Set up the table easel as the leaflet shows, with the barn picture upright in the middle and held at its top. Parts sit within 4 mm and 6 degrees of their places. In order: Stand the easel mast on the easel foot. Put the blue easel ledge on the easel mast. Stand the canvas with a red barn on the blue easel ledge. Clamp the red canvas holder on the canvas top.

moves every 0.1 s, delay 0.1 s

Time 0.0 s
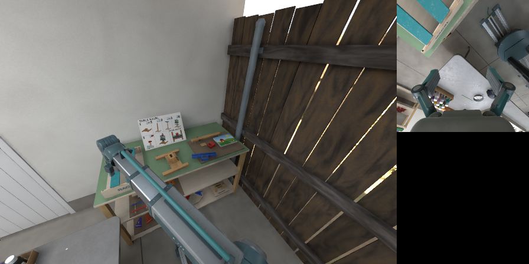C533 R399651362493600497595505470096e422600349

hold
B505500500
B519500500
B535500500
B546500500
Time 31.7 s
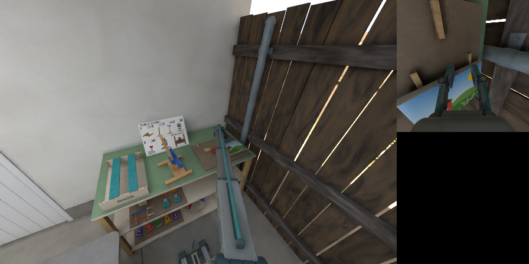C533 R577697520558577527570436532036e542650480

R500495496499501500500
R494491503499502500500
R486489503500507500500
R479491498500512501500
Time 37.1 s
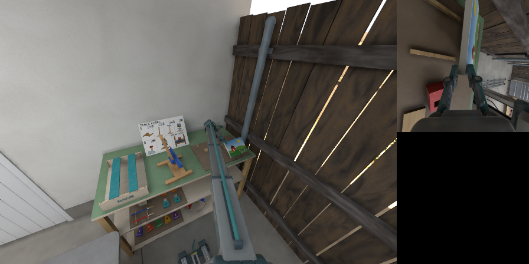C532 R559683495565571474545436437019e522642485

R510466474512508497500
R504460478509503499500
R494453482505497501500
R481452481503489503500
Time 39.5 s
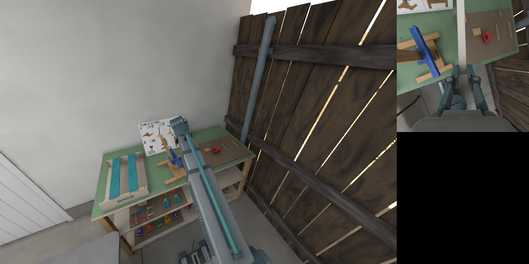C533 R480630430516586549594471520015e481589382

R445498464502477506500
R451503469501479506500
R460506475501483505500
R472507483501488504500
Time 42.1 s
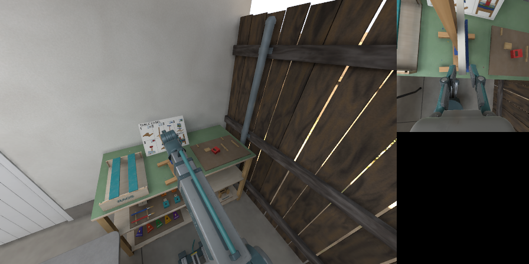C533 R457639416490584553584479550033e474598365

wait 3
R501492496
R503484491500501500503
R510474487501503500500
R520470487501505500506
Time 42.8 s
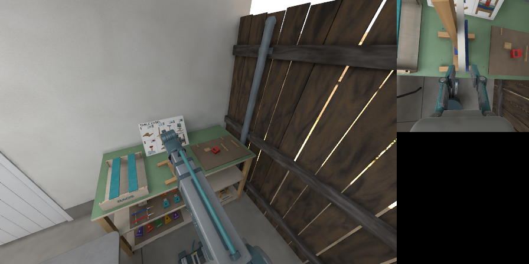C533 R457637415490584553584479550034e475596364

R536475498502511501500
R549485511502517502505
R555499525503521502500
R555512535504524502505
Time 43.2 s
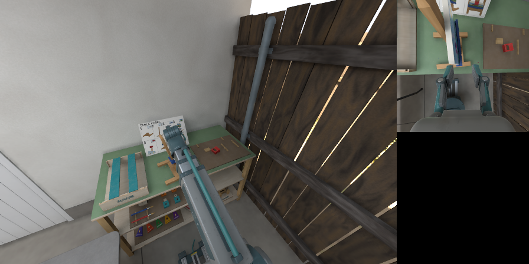C532 R466629413495583555589479541043e480590361

R552522541504524502500
R549529545505525501505
R545533547505524501500
R542536548506524501505
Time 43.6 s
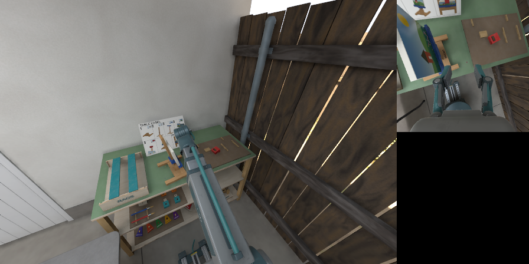C532 R484634425507581558597480516052e488595370

R540538548506524502500
R538539548506525502505
R537540548507525502500
R535540547507524501505
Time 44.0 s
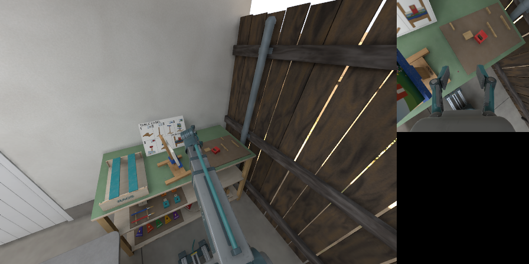C533 R497646440522578559598482488061e492606383

R534541546508524501500
R533541546508524501504
R533541545508524501500
R533541545508524502505
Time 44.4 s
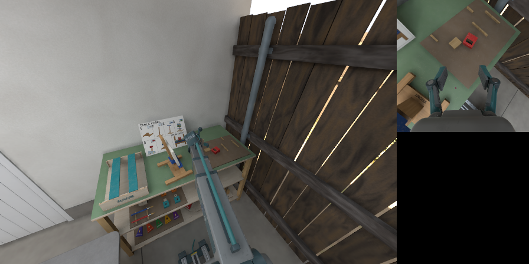C532 R509659455536574557591485461069e494619398

R533541544508524502500
R534542544509523501505
R534543543509522501500
R534543542509521501503
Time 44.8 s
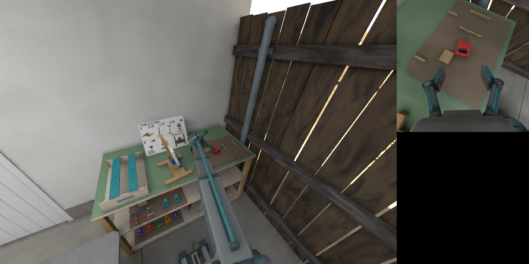C532 R520672469550569552577492437078e496632415

R532540537507518501500
R527534532506514501500
R519524522
R511514513502505500500
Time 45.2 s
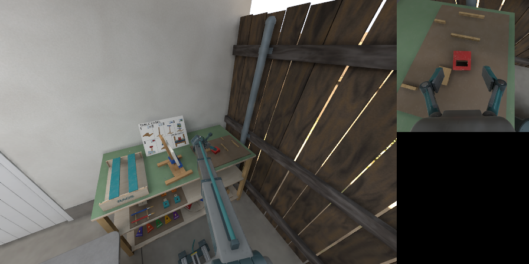C533 R530685482560566546562499422081e500645431

R505507506
hold
hold
hold
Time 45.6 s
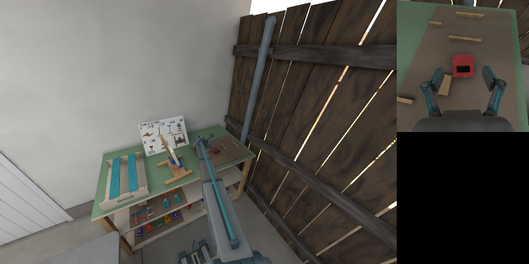C533 R533689485562565545559500419081e502649435

hold
R503506502
R507513505
R511521508
R513524510
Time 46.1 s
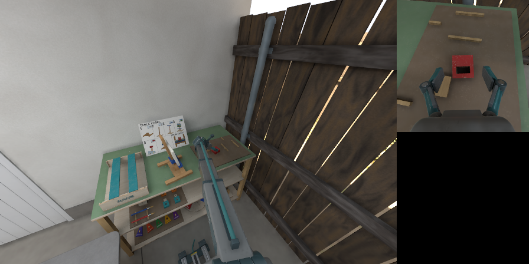C532 R535691486562565545559500419081e503650436

R513523509
R511519507
R507512505
hold
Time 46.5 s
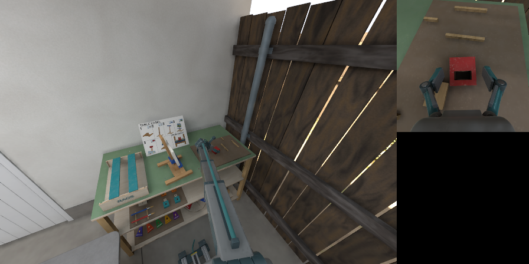C533 R539698489562565545559500419081e506656439

hold
R500500500500499500460
R500500500500499500460
R500500500500500500460
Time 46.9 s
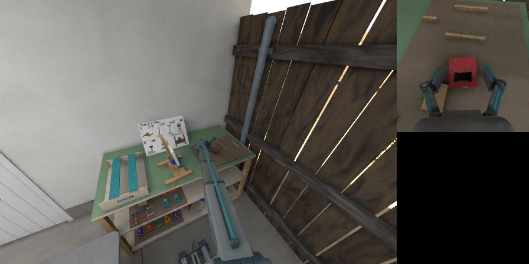C533 R539699489561565545559500419079e507658439

R500500500500500500460
R500500500500500500460
R500500500500500500490
R500500500500500500490
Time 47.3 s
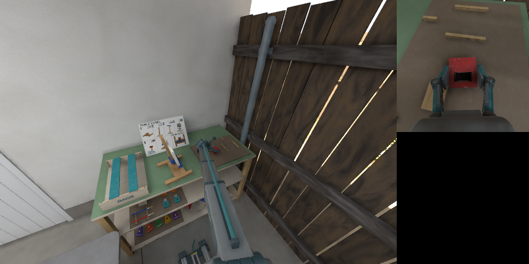C533 R539699489561565545559500419055e507658439

R500500500500500500490
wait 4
R499491500
R498480499
R493463494
R488450488
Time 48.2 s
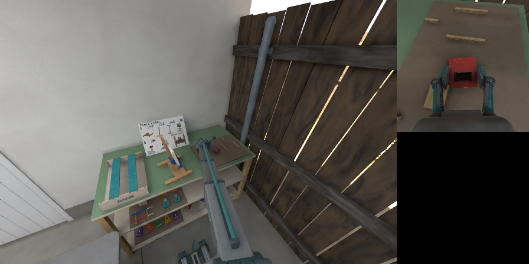C533 R539696489561565545559500419055e507656439

R480441483
R474438480500501500500
R470438479
R467439479
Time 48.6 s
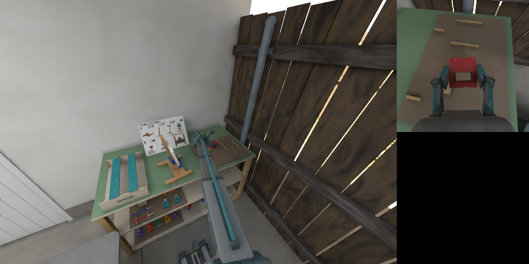C533 R532678484561565545559500419055e502641435

R464440479501501499500
R462441479
R460442478500502499500
R459444477
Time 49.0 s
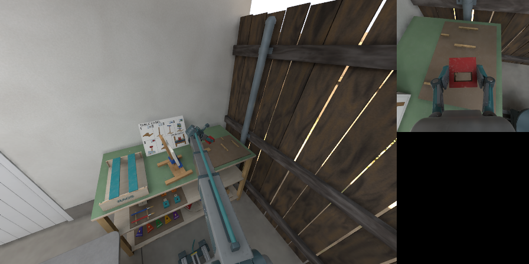C533 R521658477562564545558500419055e492624428

R458445477500502500500
R457446477
R455447476
R454449475500501499500
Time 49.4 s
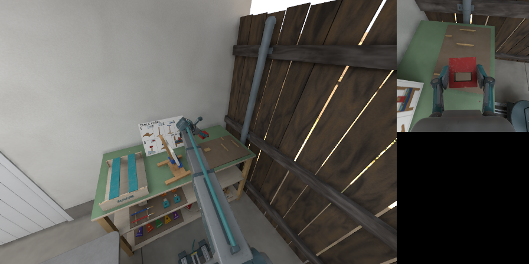C533 R507640470563565544557500418055e480609422

R452451475500501499500
R451452474500502499500
R450454474
R448456473500502500500
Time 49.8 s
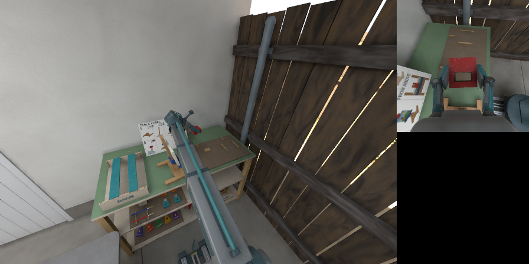C533 R491624462564564543556500417055e467595416

R447459472
R445461472
R444464471500502500500
R442467470
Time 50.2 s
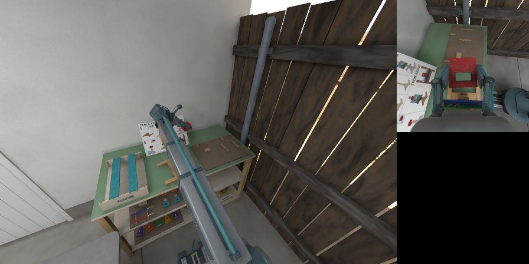C533 R474611453564564542555500416055e451583409

R441472468500502500500
R440477467500502499500
R439485466
R439495466500502499500
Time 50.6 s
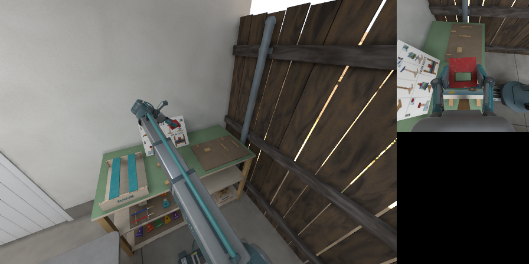C533 R455602443565564541553500415055e434574401

R447507469500502500500
R459517475
R475519483500501500500
R488515491
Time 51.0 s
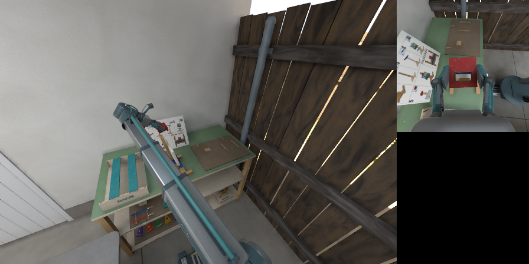C532 R438604433566563540552500414055e418574394

R496508496
hold
hold
hold
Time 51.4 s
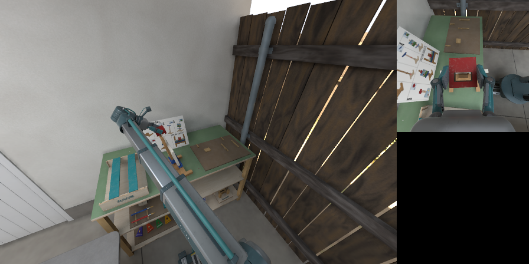C533 R436607432566563540551500414055e415578392

hold
R501506501
R502512501
R503518502
R504519502
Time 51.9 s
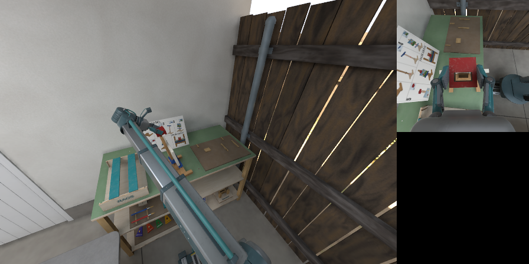C532 R437609432566563540551500414055e415579392

R504518502
R504518502
R504523502
R505528503
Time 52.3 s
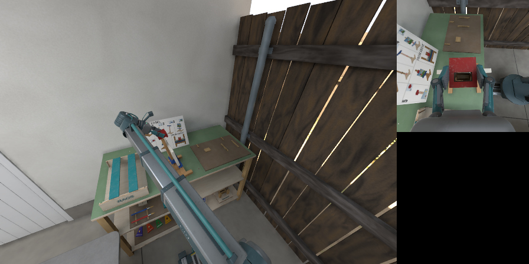C533 R438615433566563540551500414055e416584392

R507534504
R508537505
R507534504
R506528503
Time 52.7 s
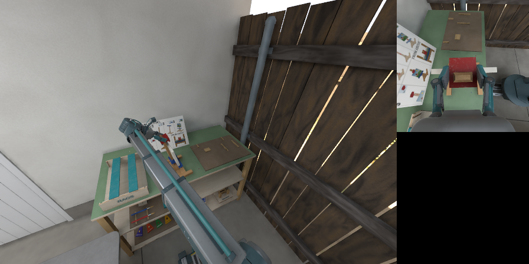C533 R440626434567563540551500414055e418593393

R504521502
R503516502
hold
hold
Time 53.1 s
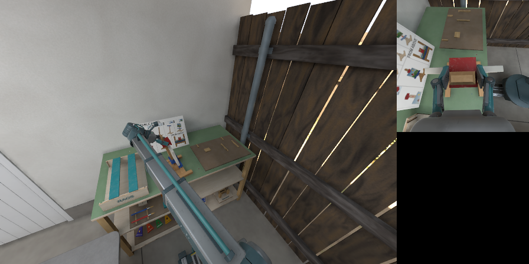C533 R441633435566563540551500414055e420600393

R500501500
hold
hold
R500501500500500500519
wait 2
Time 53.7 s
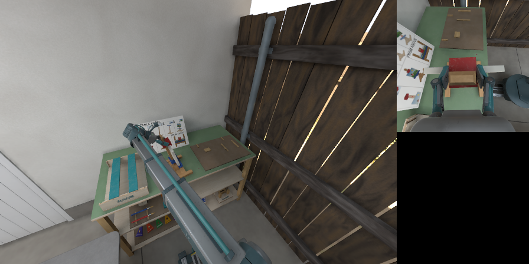C532 R441634435567563540551500414055e420601394

hold
hold
hold
R498496499
R493490496
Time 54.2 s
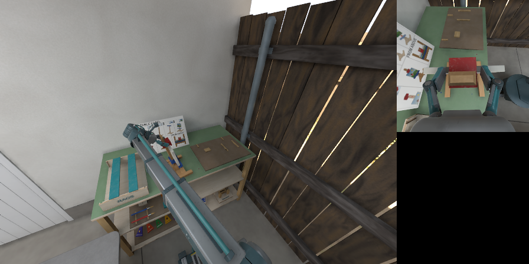C533 R441634435566563540551500414074e420602393

R485479491
R477468486
R470458482500500500513
R466451479
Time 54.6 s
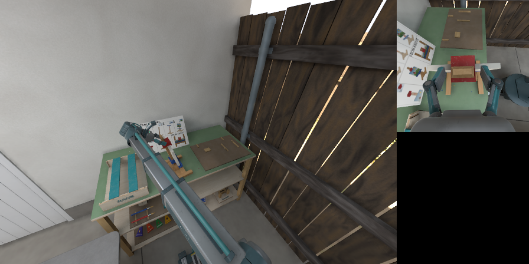C533 R438629432566563540551500414074e416597392

R466452479500500500520
R470457481
R477467486500501500515
R485478491
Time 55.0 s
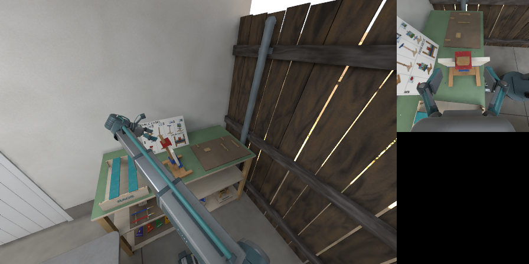C532 R427613426566564540551500414092e407583387

R492488496
hold
hold
R500500500
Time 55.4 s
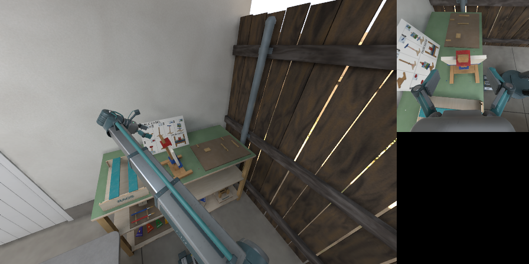C532 R423608424566564539551500414096e403578385

hold
hold
hold
hold
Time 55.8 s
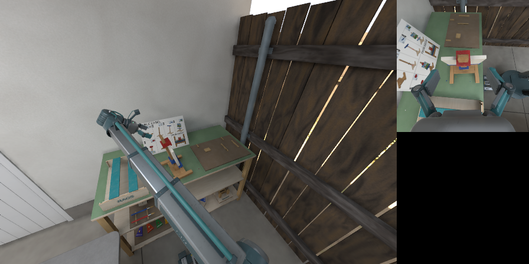C533 R423608424567563539551500414096e403578385

hold
hold
hold
hold
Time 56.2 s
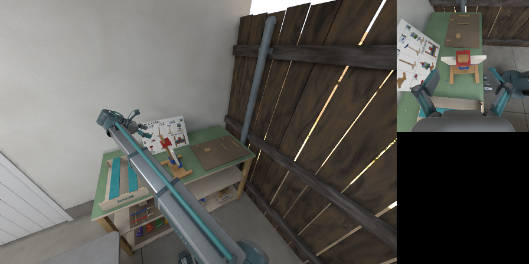C533 R423608424567563539551500414096e403578385

done
